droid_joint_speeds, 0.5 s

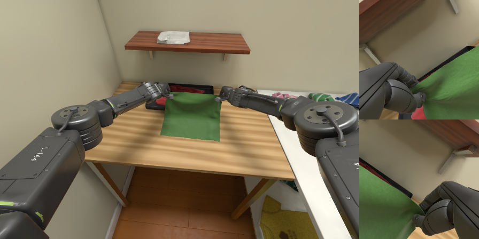R joints 88 16 -124 46 47 -15 86, 783 -138 993, 37 18 -91, 93 0 37, 0, tips 12 40 101, 14 48 105, 3 46 104, -10 42 103, -24 43 92. L joints 77 19 -93 45 44 -24 60, 785 133 994, 37 -17 -91, -93 0 -37, 0, tips 14 -43 101, 19 -47 107, 3 -37 102, -10 -38 102, -23 -40 92. Torso joints 798. Base. Head 6 45. Camera 137 8 1471, 71 7 -71, 10 -100 0

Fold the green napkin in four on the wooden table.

[-0.13, 0.29, 0.39, 0.52, -0.81, -0.36, 0.39, 1.00, 0.000, 0.000, 0.000, 0.000, 0.000, 0.000, 0.000, 0.000, 0.000, 0.000, 0.000, 0.000, 0.000, 0.000, 0.000, -0.16, 0.24, 0.18, 0.49, -0.63, -0.16, 0.45, 1.00, 0.000, 0.000, 0.000, 0.000, 0.000, 0.000, 0.000, 0.000, 0.000, 0.000, 0.000, 0.000, 0.000, 0.000, 0.000, 0.000, 0.000, 0.000, 0.000, 0.00, 0.00]
